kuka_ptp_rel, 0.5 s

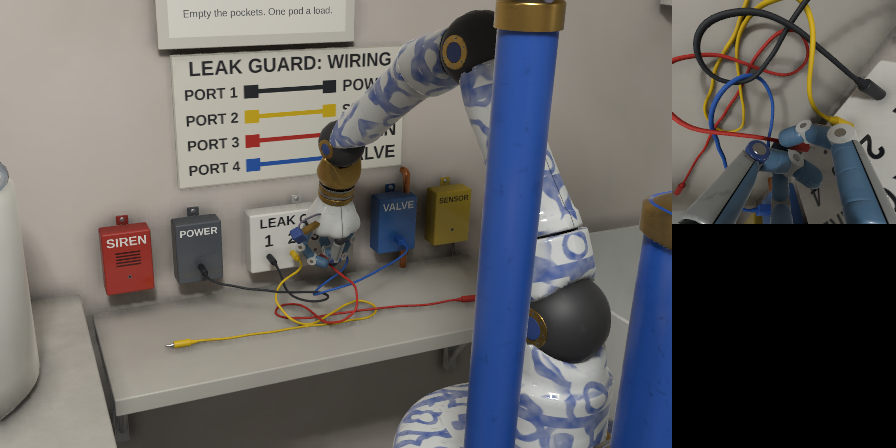R joints -17 23 3 106 -10 36 23, 546 151 67, 28 1 -96, 96 8 28, 14, tips 0 29 103, 7 -1 130, -9 -1 130. Torso joints 469. Camera -657 500 613, 90 -27 -35, -29 -96 1

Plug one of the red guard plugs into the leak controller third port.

PTP_REL {A1 0.15, A2 1.11, A3 0.16, A4 -1.09, A5 0.18, A6 0.01, A7 -0.34}
GRIP(12.9)
